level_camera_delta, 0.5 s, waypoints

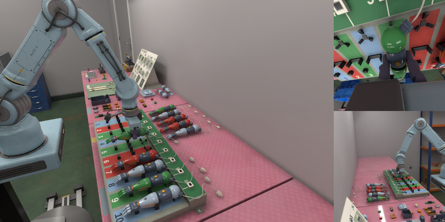R -161 440 707, -1 100 -2, 40 -1 -92, 31. Base. Camera 492, -1 44 90, 100 3 0

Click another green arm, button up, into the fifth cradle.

R498518499501500499470
